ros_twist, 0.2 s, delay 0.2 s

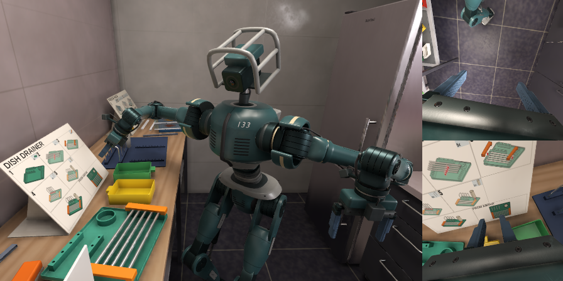R 364 -480 182, 42 -48 -77, -75 -66 0, 30. L 197 460 172, 0 -1 -100, -57 82 0, 110. Base. Camera 818 452 604, -74 -57 -35, -62 79 3

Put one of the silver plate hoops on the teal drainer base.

right_twist: {linear: {x: -0.147, y: -0.212, z: -0.034}, angular: {x: -0.09, y: -0.08, z: 0.09}}
right_gripper: {position: 0.030}
left_twist: {linear: {x: 0.000, y: 0.000, z: 0.000}, angular: {x: 0.00, y: 0.00, z: 0.00}}
left_gripper: {position: 0.110}
cmd_vel: {linear: {x: 0.000, y: 0.000}, angular: {z: 0.00}}
